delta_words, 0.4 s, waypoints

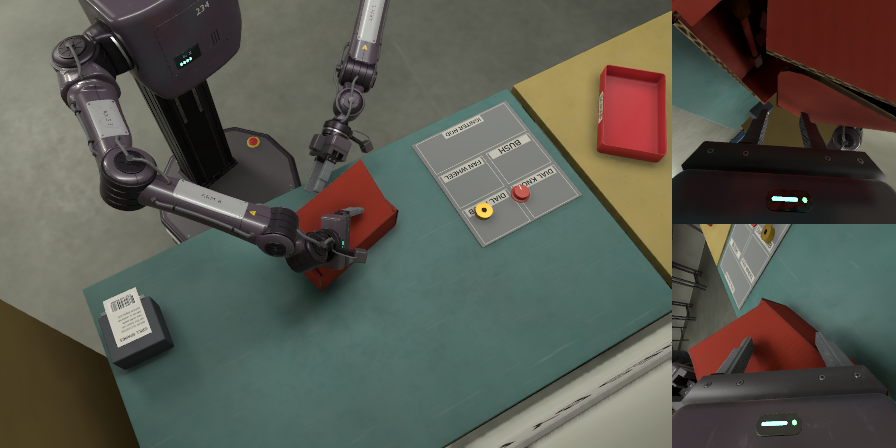R 30 1183 520, 50 70 51, -3 60 -80, 90. L -67 1157 621, -38 29 -88, 43 -78 -45, 45. Base. Camera 2078, -1 91 42, 100 2 0

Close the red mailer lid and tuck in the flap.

R left 8 down 7 away 5 tipnear 6 ccw 8 tipright 6 close 1 L left 7 down 28 away 8 tipaway 1 tipleft 1 open 1 B500500500
